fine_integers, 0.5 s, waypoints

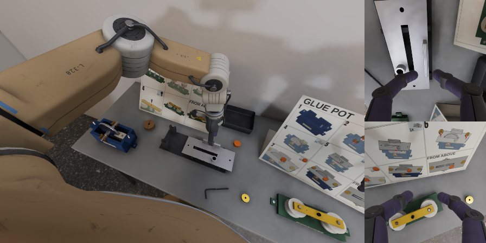R 349 -431 1016, 32 -14 -94, -41 -91 0, 39, tips 0 -28 146, 0 28 146. L 412 23 934, 1 -17 -99, 100 0 1, 24, tips 0 20 146, 0 -20 146. Base. Head 23 53. Camera 86 26 1441, 56 24 -80, 39 -92 0
34904,-43060,101613,29610,-6317,5266,3945,0,-2838,14615,0,2767,14624,41209,2335,93418,21345,21292,-1712,2359,0,2044,14568,0,-1974,14623,0,0,0,3988,9200

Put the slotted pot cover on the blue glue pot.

34893,-43039,101625,29595,-6307,5267,3965,0,-2870,14550,0,2798,14631,41480,2652,89106,21263,21418,-1826,2408,0,2101,14549,0,-1951,14560,0,5,1,3980,9199
